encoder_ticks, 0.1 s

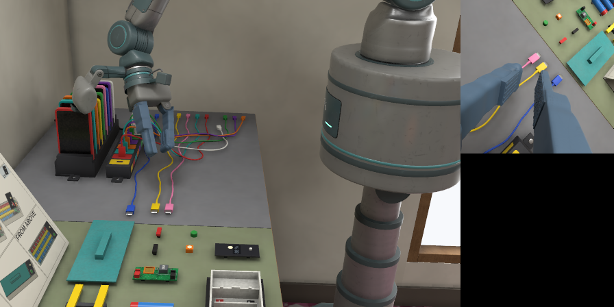R joints -2 61 90 46 55 20, 562 168 105, -25 57 -78, 83 55 14, 22. Torso joints 325. Base. Camera 444 1160 539, -4 -91 -40, -100 2 4
2020,2747,3070,2566,2669,2281,22,325,0,0,2048

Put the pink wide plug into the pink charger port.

2030,2752,3156,2786,2632,2240,22,325,0,0,2048
